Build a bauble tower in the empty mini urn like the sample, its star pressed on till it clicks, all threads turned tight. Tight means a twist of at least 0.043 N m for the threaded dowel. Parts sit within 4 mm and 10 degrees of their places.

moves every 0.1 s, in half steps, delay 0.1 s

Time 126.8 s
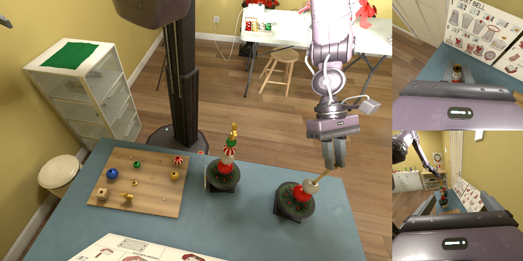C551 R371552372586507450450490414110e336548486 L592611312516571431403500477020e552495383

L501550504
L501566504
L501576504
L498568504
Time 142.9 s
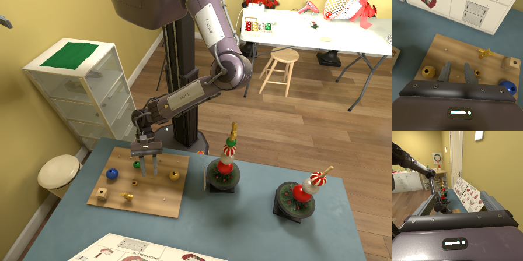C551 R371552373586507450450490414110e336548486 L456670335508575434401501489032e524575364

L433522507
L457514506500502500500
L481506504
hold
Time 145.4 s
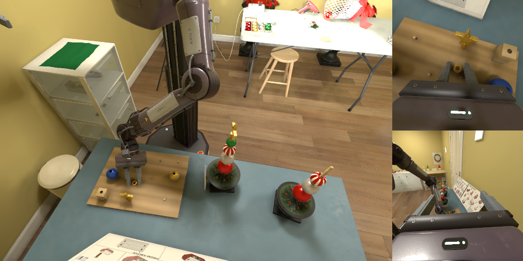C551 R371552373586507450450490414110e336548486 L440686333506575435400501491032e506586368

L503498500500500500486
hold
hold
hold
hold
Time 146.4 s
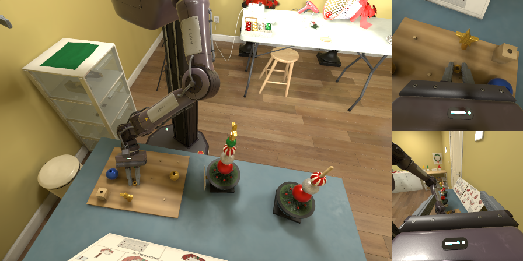C551 R371552373586507450450490414110e336548486 L440686333507575435400501491020e506586368

L509440496
L521426488
L542426472500498500500
L562432460
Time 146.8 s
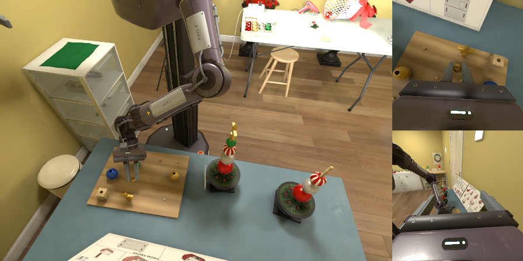C551 R371552373586507450450490414110e336548486 L443672331506576435400500491020e514582365

L574436452500496500500
L575438450
L575438450500498500500
L575438450500496500500
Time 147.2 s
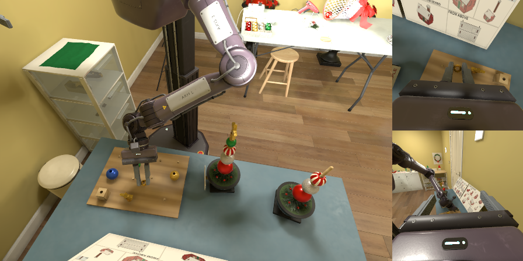C551 R371552373586507450450490414110e336548486 L459658320508576435401500489020e530572366

L576440452
L576440452500496500500
L578438454
L579438460500496500500
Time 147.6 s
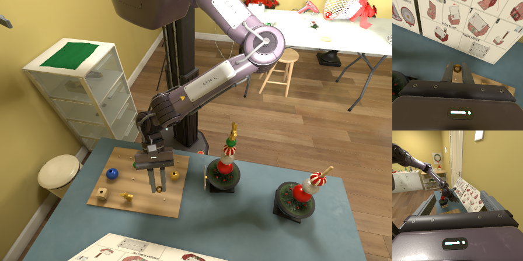C551 R371552373586507450450490414110e336548486 L476645309509576435401500486020e543561368

L583438465499494498500
L585440468
L585440471500496500500
L587440474500494500500
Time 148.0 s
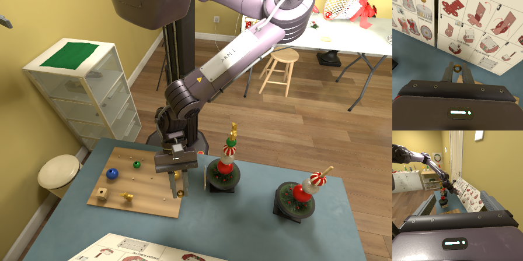C551 R371552372586507450450490414110e336548486 L494632301511576435401501484020e550539366

L589442480500494500500
L591440483500494500500
L595442488
L595444491499496498500
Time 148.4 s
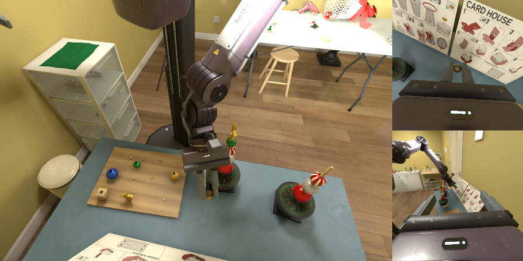C551 R371553372586507450450490414110e336548486 L514619296514576436402500479020e547509366

L595446495499494498500
L596448500500494500500
L600454504500494500500e482446530
L601460510500494500500
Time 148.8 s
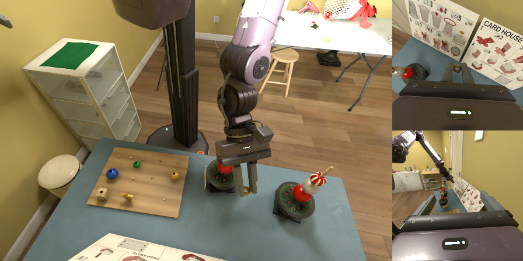C551 R371552372586507450450490414110e336548486 L535608294516576437403500476020e543491374

L602468515500496500500
L605474518497496500500
L606484527499496498500
L604492531500496500500
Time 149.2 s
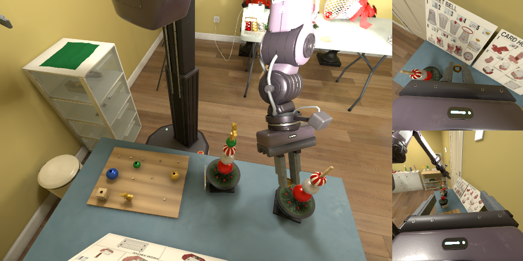C551 R371552372586507450450490414110e336548486 L558602298519575437404500472020e541484380

L600500536500496500500
L598508540
L593514543500498500500
L583518543500496500500
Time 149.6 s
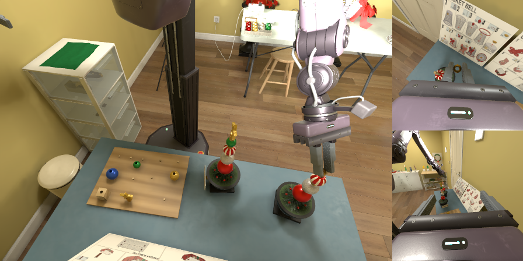C551 R371552372586507450450490414110e336548486 L580603305520576438405500470020e544485382

L560516535
L538512525
L517504513
hold
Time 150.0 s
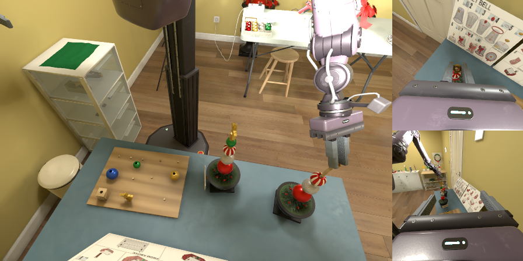C551 R371552372586507450450490414110e336548486 L592607311521576438405500468020e547489381

L500498503
L501498504
L501500504
L501506504
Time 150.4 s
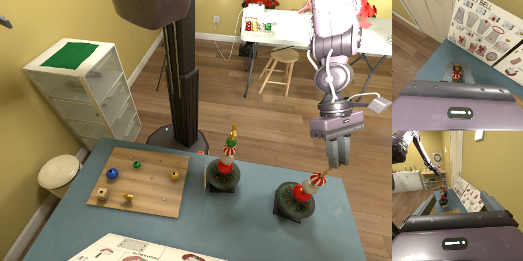C551 R371552372586507450450490414110e336548486 L592607312521576438405500468020e547490381

L499516506
L499520506
L500522503
L501528502
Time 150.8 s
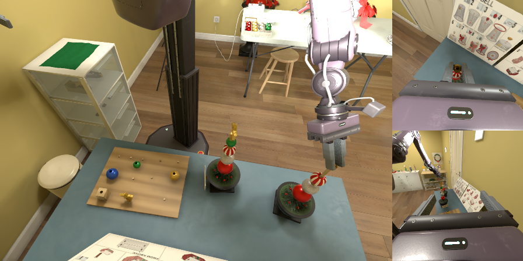C551 R371552372586507450450490414110e336548486 L592610312521576438405500468020e548492380

L500540503
L500542503
L501538504
L499528506
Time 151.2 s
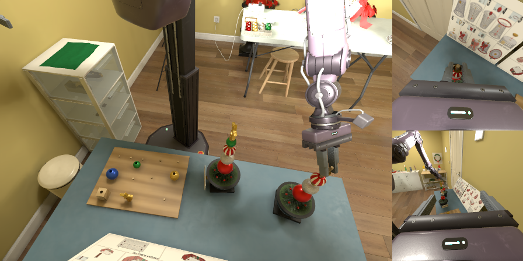C551 R371552372586507450450490414110e336548486 L592619312521576438405500468020e551498378

L500518503500500500512
L500508503
hold
L501498504
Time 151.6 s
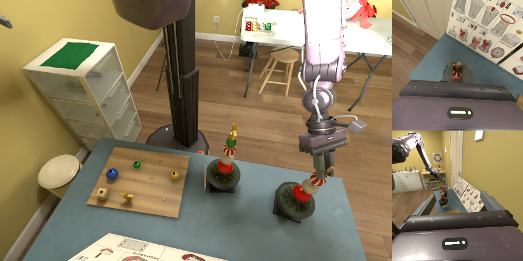C551 R371552372586507450450490414110e336548486 L592623312521576438405500469021e552502376

hold
L500498503
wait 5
L498496504
hold
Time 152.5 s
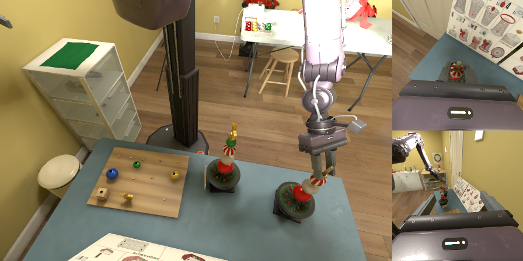C551 R371552372586507450450490414110e336548486 L592623312521576438405500468032e552502376

hold
L501498504
hold
L499498506
L495492516
L491482531
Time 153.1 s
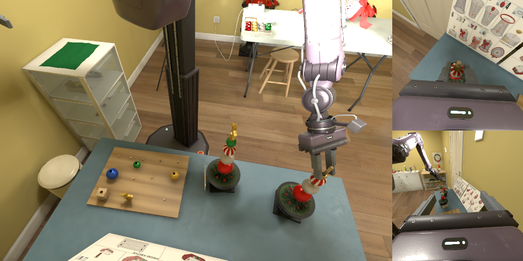C551 R371552372586507450450490414110e336548486 L592623312521576438405500468032e552502376

L480476551500502500500
L471476566500504500500
L457496563497510500500
L444520556497518500500
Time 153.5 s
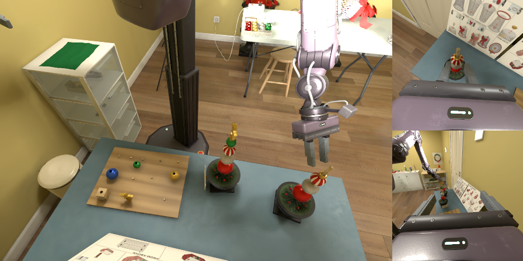C551 R371552372586507450450490414110e336548486 L588619322520576438405500470032e550495379

L432540552500524500500
L425550550500528500500
L420554550498530501500
L420554553498530501500
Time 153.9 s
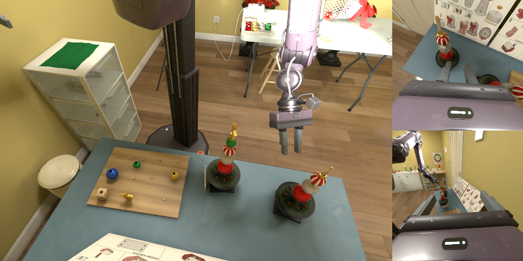C551 R371552372586507450450490414110e336548486 L573626333510575435401501486032e551500376

L420554553498530501500
L418554554498530501500
L417552553498530501500
L419552552500530500500
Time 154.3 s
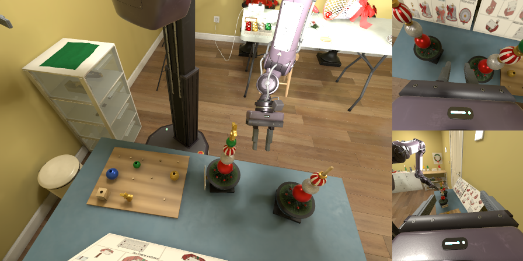C551 R371552373586507450450490414110e336548486 L555638344494575434400500509032e554515372

L415552547500530500500
L409548541498530501513
L402544532498532501500
L399540521498534501500
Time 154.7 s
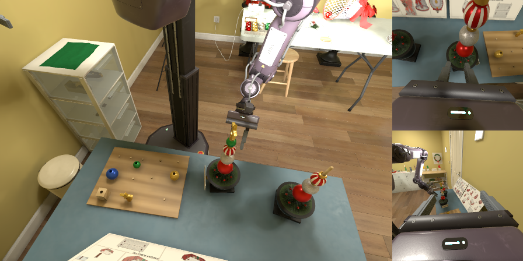C551 R371552372586507450450490414110e336548486 L536650354479574437405500531032e554531370

L397534511498532501500
L395528502500532500500
L393524496500530500500
L395520492500528500500
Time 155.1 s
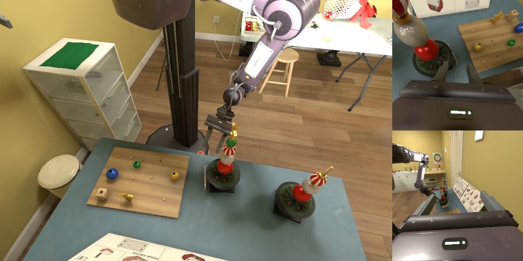C551 R371552372586507450450490414110e336548486 L513658356464574443416500554045e553539369

L394520493500526500500
L394520493498522501500
L396520496498516501500
L397520501500512500500
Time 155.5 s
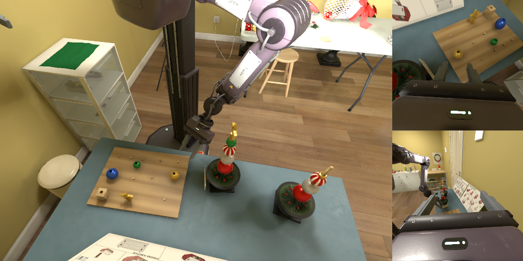C551 R371552372586507450450490414110e336548486 L490663354453573451428500569045e550546368

L398522502500508500500e465550486
L398522502500506500500e457554485
L396522506
L400522508500502500500
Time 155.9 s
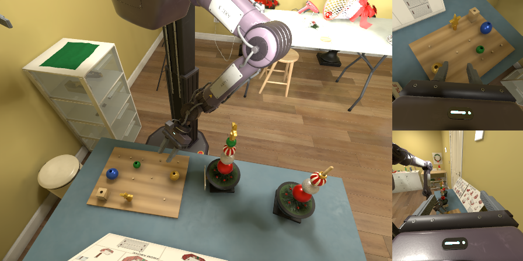C551 R371552373586507450450490414110e336548486 L467668354449573454433500574045e543557365

L404520508
L411518507
L433514507
L459508505
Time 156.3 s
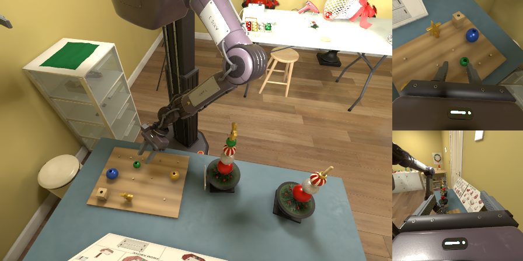C551 R371552373586507450450490414110e336548486 L445673355449573454434500575045e532570365

L482504506
hold
L501498502
hold
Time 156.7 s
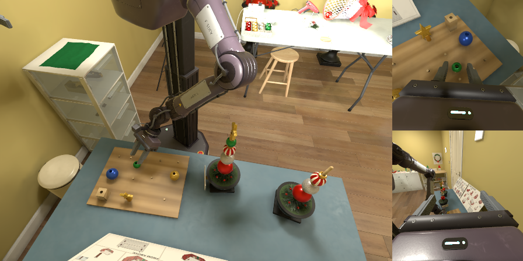C551 R371552373586507450450490414110e336548486 L439675356449573454434500575045e529573365

hold
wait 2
L502500499
hold
hold
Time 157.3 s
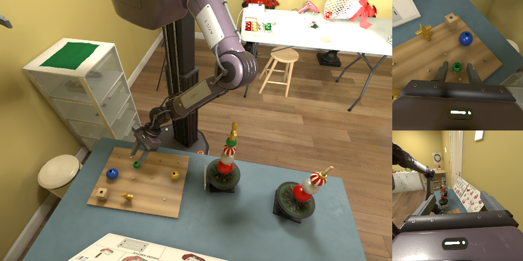C551 R371552373586507450450490414110e336548486 L439675355449573454434500575045e529573365

L501498502
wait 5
L497514500
L492528496
L491536494
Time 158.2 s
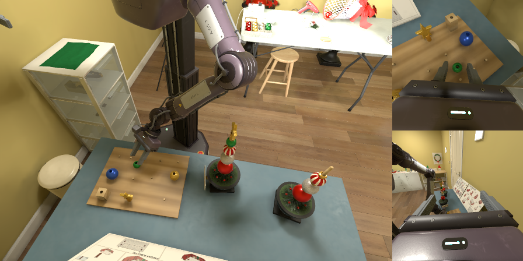C551 R371552373586507450450490414110e336548486 L439676355449573454434500575045e528574365

L491538494
L495532496
L499520498
L501508502
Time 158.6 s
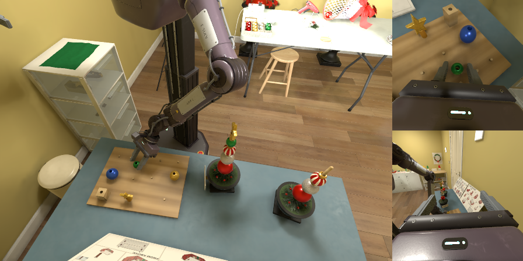C551 R371553373586507450450490414110e336548486 L437684353449573454434500575045e524578367

hold
L501500502
L501500502500500500484
hold
hold
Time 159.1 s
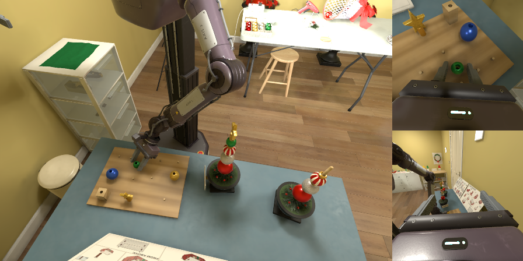C551 R371552373586507450450490414110e336548486 L437686353449573454434500575045e523579367

hold
hold
hold
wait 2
L501482502
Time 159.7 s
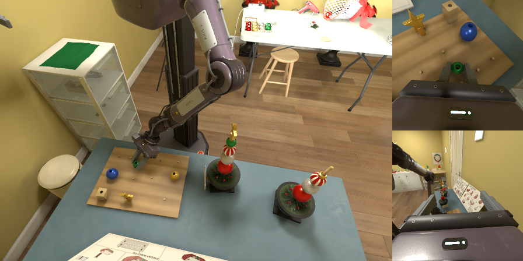C551 R371552373586507450450490414110e336548486 L437686354449573454434500575031e523579367

L502462499
L507442493500496500500
L514430485500492500500
L527436466500484500500
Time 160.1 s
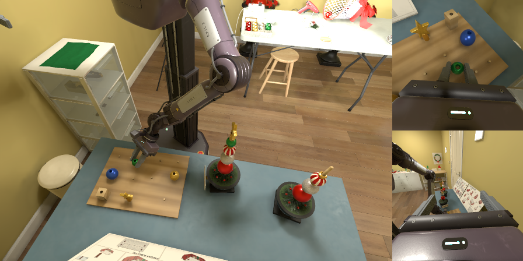C551 R371552373586507450450490414110e336548486 L438678353450573454433500574031e527575365

L542448445500476500500
L553452430500468500500
L560452422500464500500
L565452419500464500500
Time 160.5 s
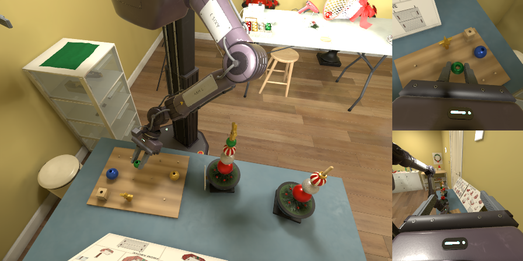C551 R371552373586507450450490414110e336548486 L446666341459573446421500561031e534565363

L565452419500464500500
L565448423500464500500
L569446428500464500500
L573446434500466500500
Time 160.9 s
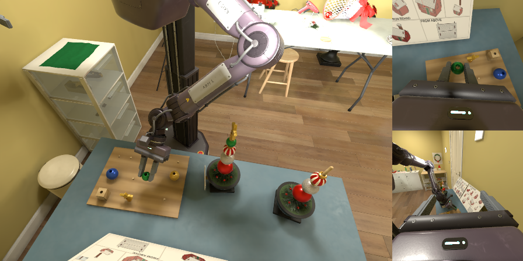C551 R371552372586507450450490414110e336548486 L460655323475573437407500537031e541554362

L577446439500470500500
L579442445499472498500
L582440450499474498500
L583440457500476500500
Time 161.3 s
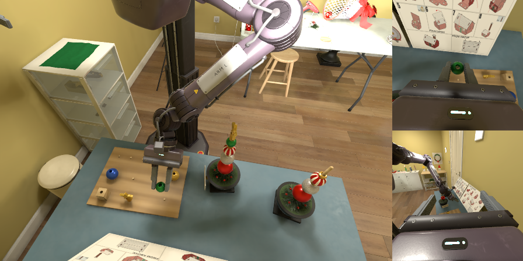C551 R371552372586507450450490414110e336548486 L477643309491573433401500514031e547542364

L585438463500478500500
L587438467500480500500
L588438471500482500500
L588438475500484500500e522448534
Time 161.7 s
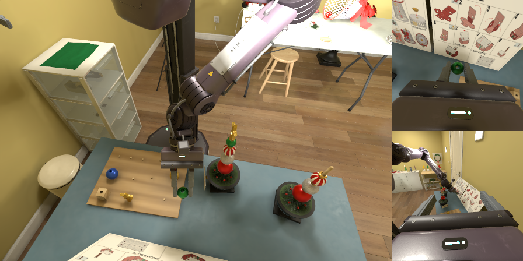C551 R371552372586507450450490414110e336548486 L496630300502573432400500498031e553527368

L589438480500484500500
L590438484500486500500
L592442487500486500500
L595446491499488498500
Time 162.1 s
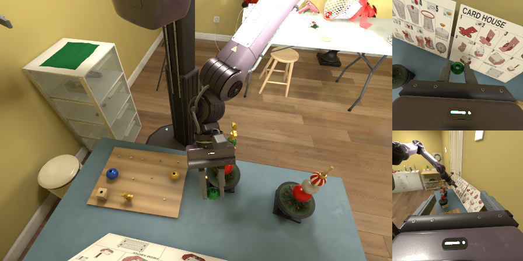C551 R371552372586507450450490414110e336548486 L515616295510573433401500486031e557514377

L599450497499488498500
L603456502500488500500
L603464509500490500500
L605472518500492500500e503470542
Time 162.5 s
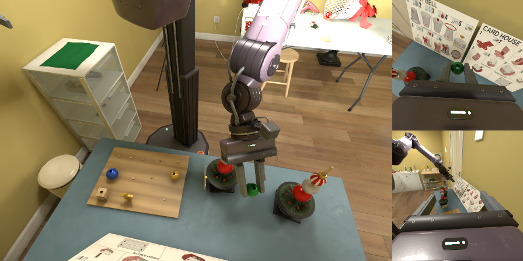C551 R371552372586507450450490414110e336548486 L537606293516573434403500476031e559503387

L606480524500492500500
L606488530500494500500
L605494532499496498500
L603502539499496498500
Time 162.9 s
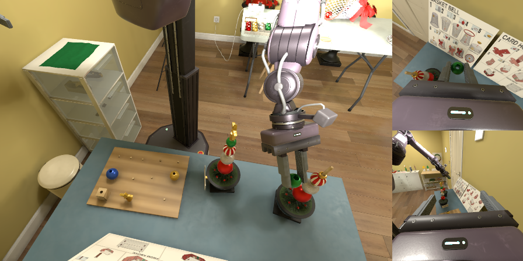C551 R371552373586507450450490414110e336548486 L561601298520573435404500471031e559496396

L599510544
L592514545500498500500
L582516545e509508513
L561512537
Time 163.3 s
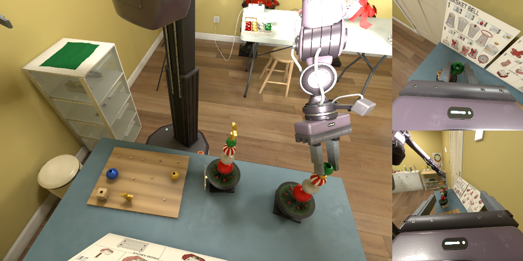C551 R371552372586507450450490414110e336548486 L582604306522573435405501469031e559494400

L540508525
L518504514
L504500505
hold
